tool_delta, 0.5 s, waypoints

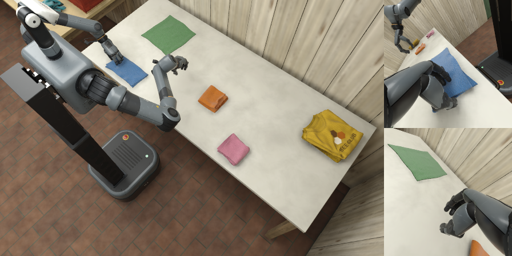R -137 1324 1024, 0 100 1, 45 -1 89, 31, tips 17 23 123, 26 71 125, 6 70 124, -15 71 121. L -555 1410 1179, 5 100 -4, -75 6 66, 44, tips 17 -17 124, 26 -77 125, 6 -77 125, -15 -77 121. Base. Camera 2230, -4 90 44, 100 4 0

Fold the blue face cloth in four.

R500500500t500499500i500500500m500501500r500501500 L500498503499500500472t502475495i499513498m500507499r501506500 B500500500
